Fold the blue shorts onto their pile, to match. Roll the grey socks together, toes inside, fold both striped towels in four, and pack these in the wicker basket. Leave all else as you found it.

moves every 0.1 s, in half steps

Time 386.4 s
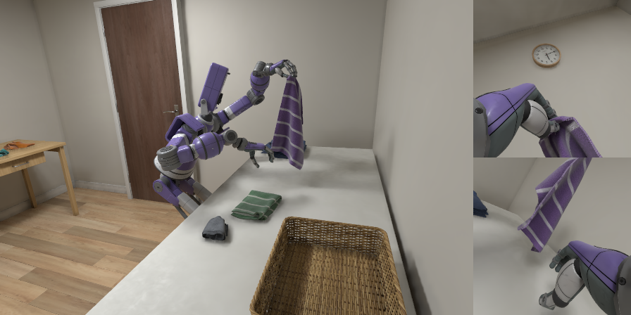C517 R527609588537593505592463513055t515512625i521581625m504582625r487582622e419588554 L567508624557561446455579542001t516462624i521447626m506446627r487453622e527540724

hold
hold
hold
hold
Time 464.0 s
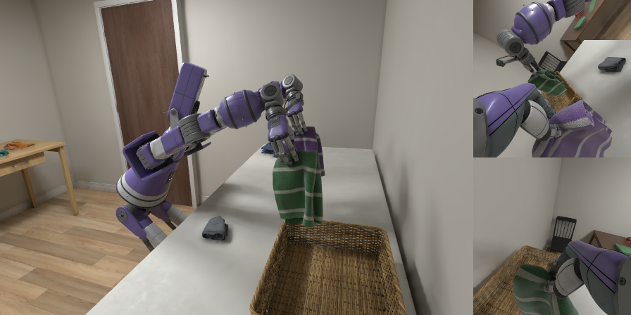C517 R537561450537591483464497407006t516531625i522552626m501552626r488547620e459545494 L558560532529594480537508593008t516472626i522448626m505449627r488451620e497545592

B504459500
B504459500
B504460500
B504461500
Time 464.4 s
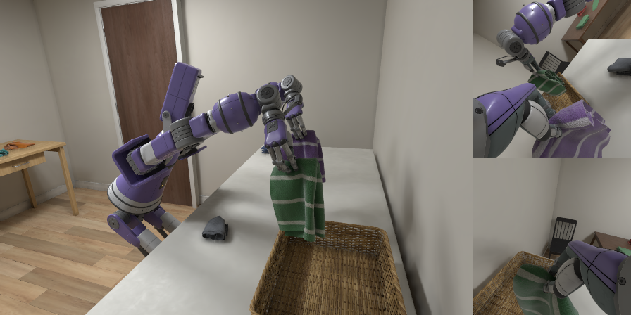C517 R533562433537591483464497407006t516531625i522552626m501552626r488547620e455545477 L554560516529594480537508593008t516472626i522448626m505449627r488451620e493545575

B504462500
B504462500
B504464499
B504466499
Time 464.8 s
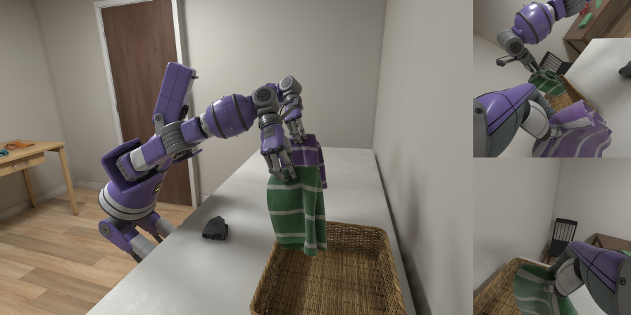C517 R529562417537591483464497407006t516531625i522552626m501552626r488547620e451545462 L550560500529594480537508593008t516472626i522448626m505449627r488451620e489545560

B504467500
B504468500
B503470500
B503472500
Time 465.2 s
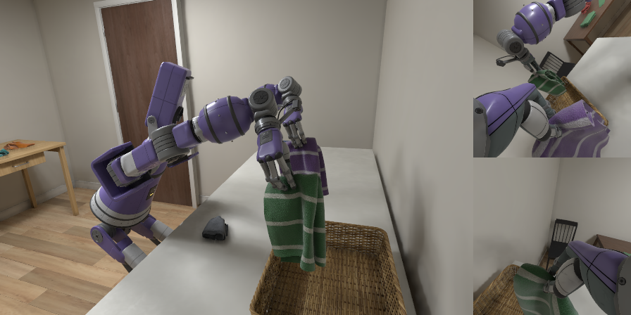C517 R526562404537591483464497407006t516531625i522552626m501552626r488547620e448545449 L547560487529594480537508593008t516472626i522448626m505449627r488451620e486545547

B503473500
B503475500
B502477500
B502479500
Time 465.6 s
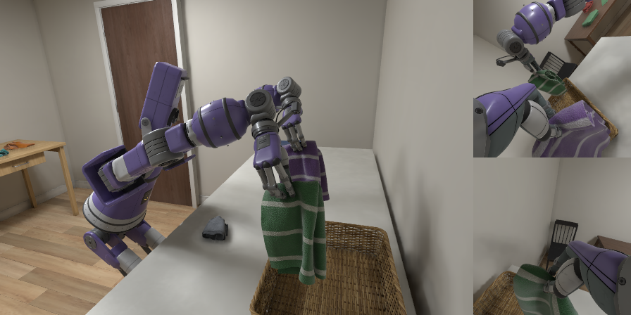C517 R524562394537591483464497407006t516531625i522552626m501552626r488547620e445545439 L545560477529594480537508593008t516472626i522448626m505449627r488451620e483545537

B502481500
B502483500
B502486500
B501487500
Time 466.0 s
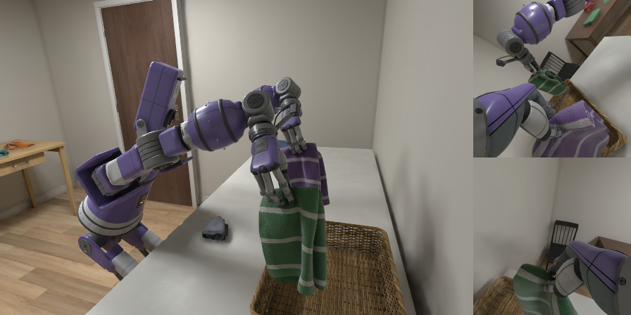C517 R522562387537591483464497407006t516531625i522552626m501552626r488547620e443545432 L543560470529594480537508593008t516472626i522448626m505449627r488451620e481545530

B501489500
B501492500
B501494500
hold
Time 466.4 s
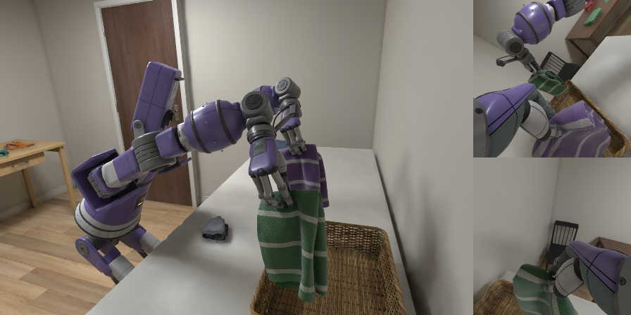C517 R521562383537591483464497407006t516531625i522552626m501552626r488547620e442545428 L542560466529594480537508593008t516472626i522448626m505449627r488451620e481545526

hold
hold
hold
hold
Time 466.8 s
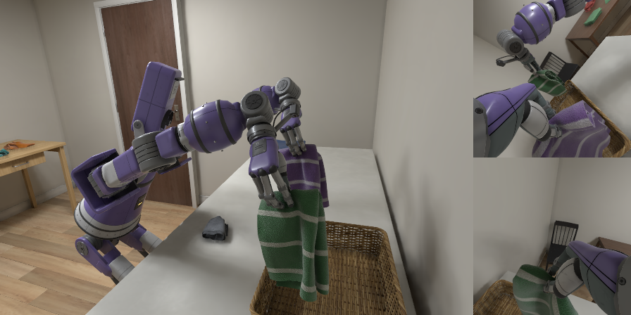C517 R521562384537591483464497407006t516531625i522552626m501552626r488547620e442545428 L542560466529594480537508593008t516472626i522448626m505449627r488451620e481545526

hold
hold
hold
hold
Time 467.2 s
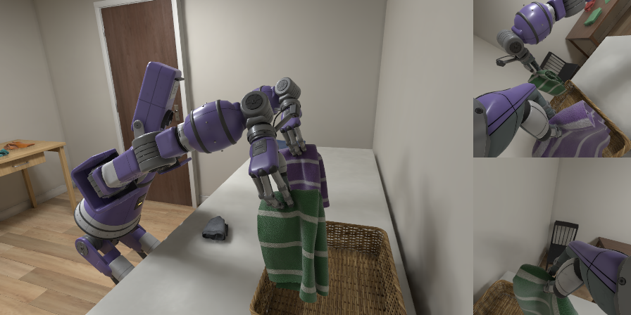C517 R521562384537591483464497407006t516531625i522552626m501552626r488547620e442545428 L542560466529594480537508593008t516472626i522448626m505449627r488451620e481545526

hold
hold
hold
hold
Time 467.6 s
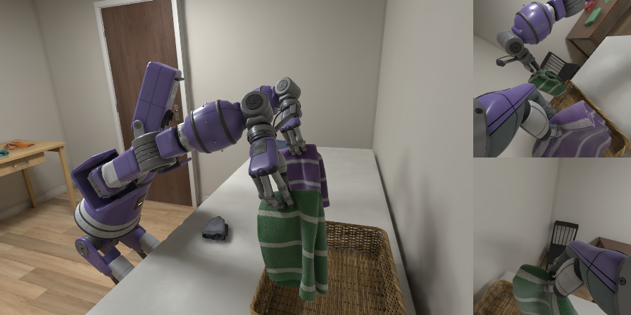C517 R521562383537591483464497407006t516531625i522552626m501552626r488547620e442545428 L542560466529594480537508593008t516472626i522448626m505449627r488451620e481545526

hold
hold
hold
hold
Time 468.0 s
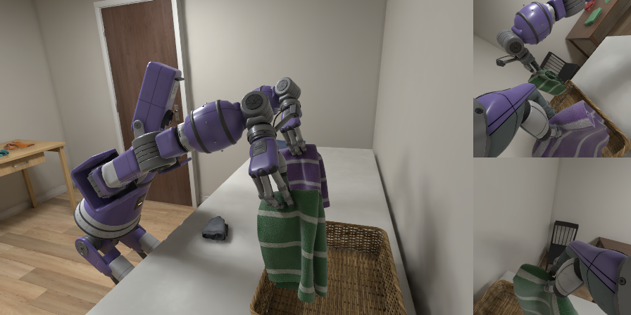C517 R521562383537591483464497407006t516531625i522552626m501552626r488547620e442545428 L542560466529594480537508593008t516472626i522448626m505449627r488451620e481545526

hold
hold
hold
hold
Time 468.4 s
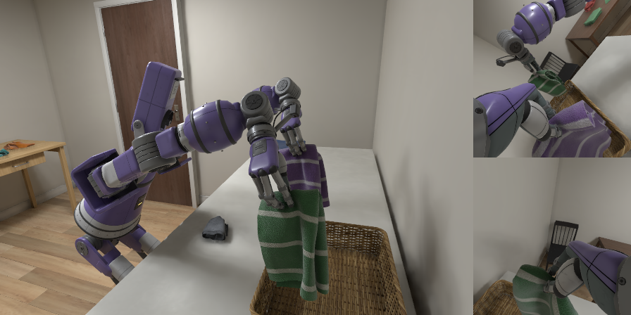C517 R521562383537591483464497407006t516531625i522552626m501552626r488547620e442545428 L542560466529594480537508593008t516472626i522448626m505449627r488451620e481545526

hold
hold
hold
hold
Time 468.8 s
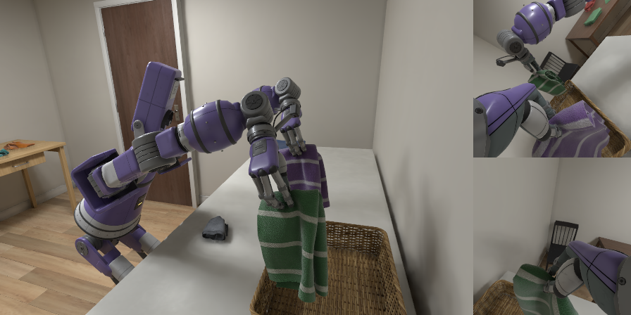C517 R521562383537591483464497407006t516531625i522552626m501552626r488547620e442545428 L542560466529594480537508593008t516472626i522448626m505449627r488451620e481545526

hold
hold
hold
hold
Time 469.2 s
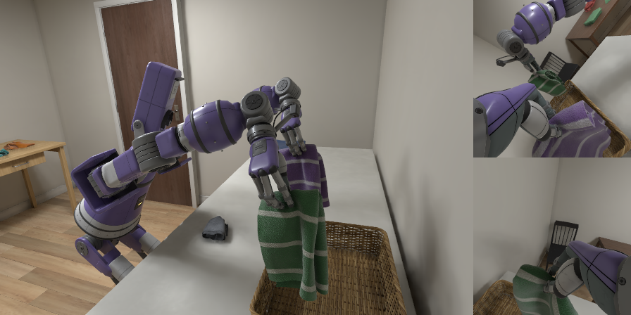C517 R521562383537591483464497407006t516531625i522552626m501552626r488547620e442545428 L542560466529594480537508593008t516472626i522448626m505449627r488451620e481545526

hold
hold
hold
hold
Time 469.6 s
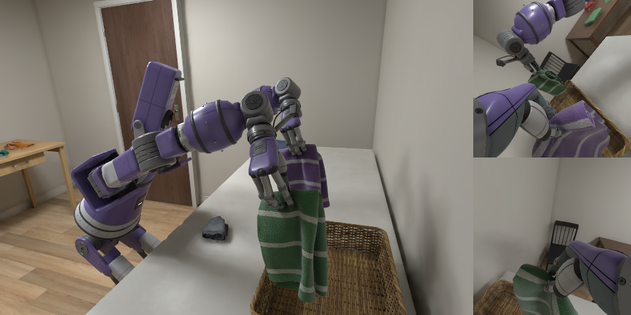C517 R521562383537591483464497407006t516531625i522552626m501552626r488547620e442545428 L542560466529594480537508593008t516472626i522448626m505449627r488451620e481545526

hold
hold
hold
hold
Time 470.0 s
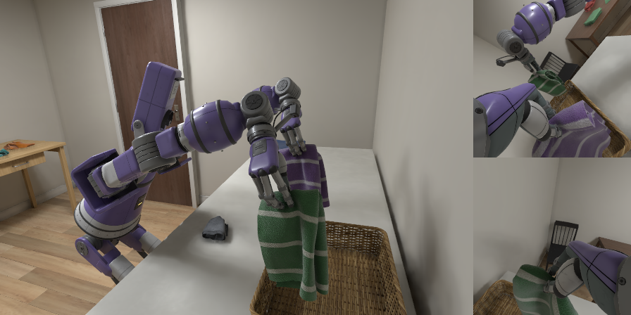C517 R521562383537591483464497407006t516531625i522552626m501552626r488547620e442545428 L542560466529594480537508593008t516472626i522448626m505449627r488451620e481545526

B504500500
B516500500
B533500500
B545500500
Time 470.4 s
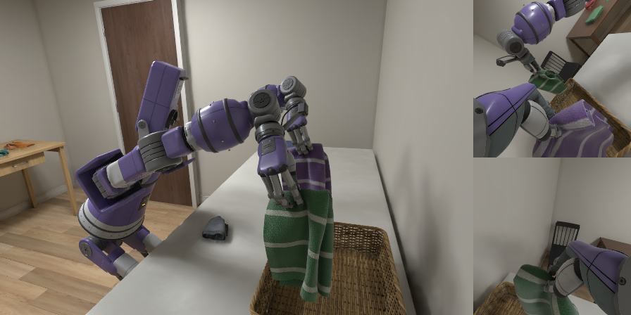C517 R528561381537591482464497407006t516531625i522552626m501552626r488547620e448545426 L549560464530593480537508593008t516472626i522448626m505449627r488451620e486545524

B550500500
B544500500
B531500500
hold
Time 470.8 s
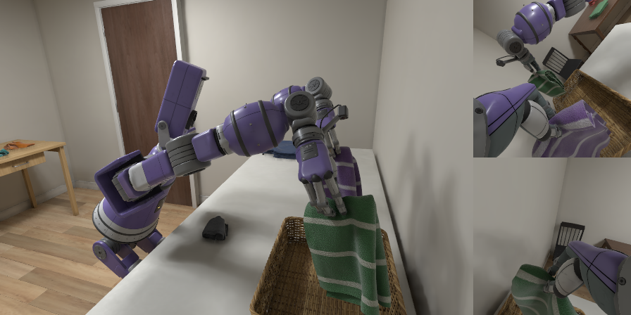C517 R545562375536592483464497407006t516531625i522552626m501552626r488547620e465545420 L566561457529594480537508593008t516472626i522448626m505449627r488451620e503545518

hold
hold
hold
hold
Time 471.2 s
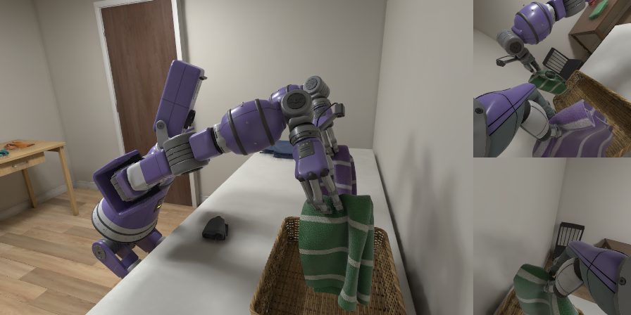C517 R543561375537591483464497407006t516531625i522552626m501552626r488547620e465545420 L564560458529594480537508593008t516472626i522448626m505449627r488451620e503545518

hold
hold
hold
R500500500
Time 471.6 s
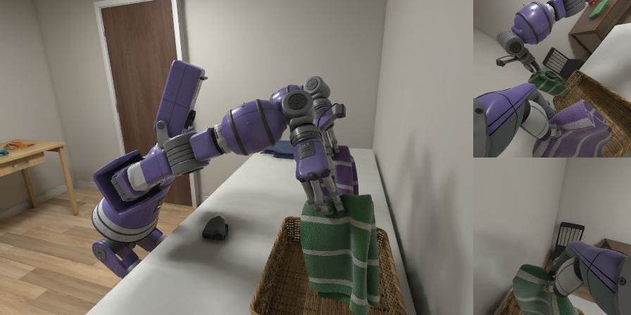C517 R543562375537591483464497407006t516531625i522552626m501552626r488547620e465545420 L565560458529594480537508593008t516472626i522448626m505449627r488451620e503545517

R500500498
R493500493 L500500500 B501501502
R483500485500502500500 B501504505
R473500474500504500500 B503506508
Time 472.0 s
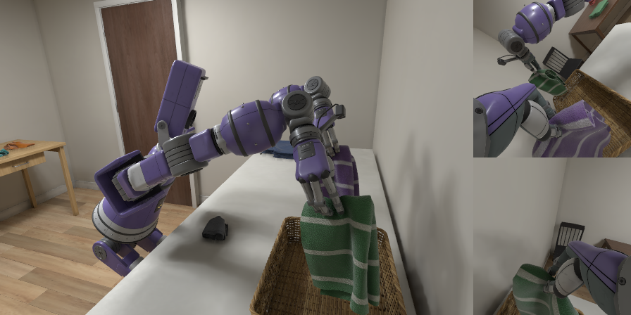C517 R543562375537591483464497407006t516531625i522552626m501552626r488547620e465545419 L566560460529594480536508593008t516472626i522448626m505449627r488451620e504545518

R466498468500504500500 B504509510
R456498459500506500500 B505511513
R451500454500506500500 B506512515
R444498451500506500500 B507513517
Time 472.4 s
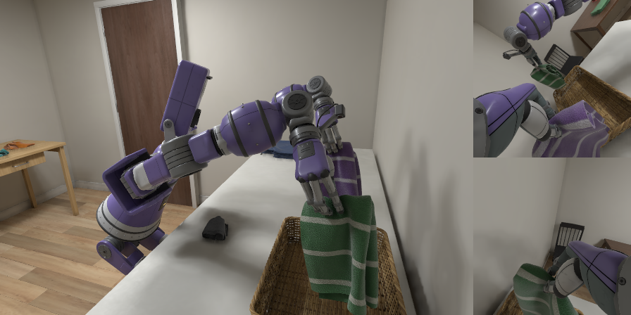C517 R543561375537591482464496407006t516531625i522552626m501552626r488547620e464545416 L571560470530594481532508594008t515472626i522448626m505449627r488451620e507545525

R441500446502508500500 B507514518
R441500444502508500500e450498462 B507514518
R442500448500508500500 B506514518
R444500449500506500500 B506513517
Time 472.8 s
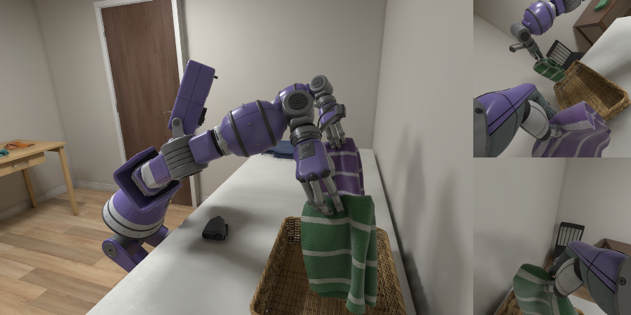C517 R543562375537591482464497407006t516531625i522552626m501552626r488547620e464546415 L578560483531594483527508596008t515472626i522448626m505449627r488451620e511545535

R449500452500506500500 B506512515
R456500457500506500500 B506511513
R466500468 B504509511
R471498475500504500500 B503507509
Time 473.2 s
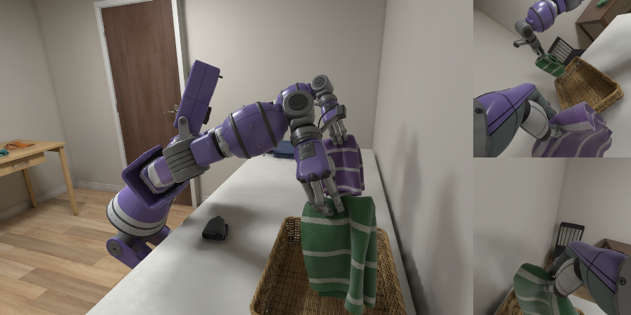C517 R544562375537591482464496407006t516531625i522552626m501552626r488547620e465547415 L583561493531594484524508597009t515472626i522449626m505449627r488451620e513545543

R481498485 B502504506
hold
R499502496
hold
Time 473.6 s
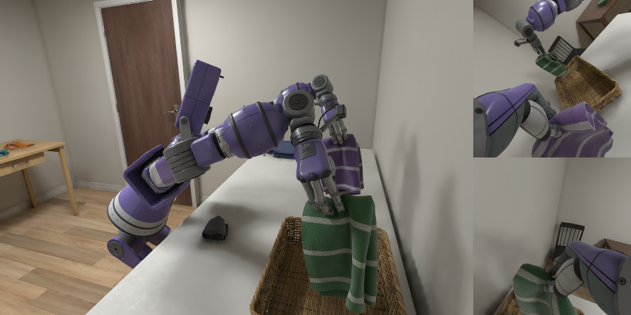C517 R543562375537591482464496407006t516531625i522552626m501552626r488547620e465548416 L584560494532594484523508597009t515472626i522449626m505449627r488451620e514545545

hold
hold
hold
hold
